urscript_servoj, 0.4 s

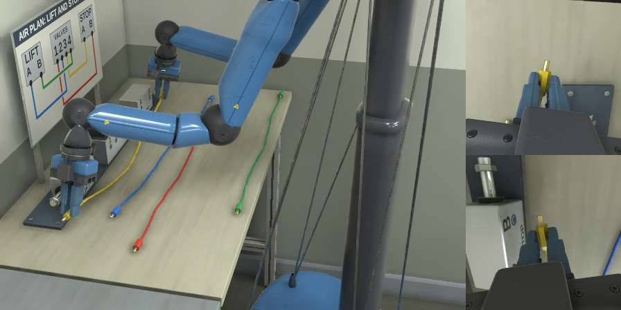R joints -16 22 81 -11 -92 84, 603 -109 81, 23 -13 -96, -91 -37 -17, 14. L joints 33 17 89 -17 -94 59, 465 537 79, 0 34 -94, 100 7 3, 14. Torso joints 775. Base. Camera -397 1483 925, 37 -78 -50, -90 -43 0
servoj([-0.2820, 0.3925, 1.4138, -0.1939, -1.6137, 1.4603]) # right
rq_move(218) # right
servoj([0.5684, 0.2897, 1.5452, -0.2894, -1.6377, 1.0285]) # left
rq_move(218) # left
set_torso([0.775])
set_base([0.000, 0.000, 0.0000])

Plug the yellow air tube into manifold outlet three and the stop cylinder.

servoj([-0.2854, 0.3669, 1.7025, -0.1671, -1.8241, 1.1699]) # right
rq_move(255) # right
servoj([0.5185, 0.1949, 1.9327, -0.2227, -1.8296, 0.7882]) # left
rq_move(255) # left
set_base([0.000, 0.000, -0.0001])
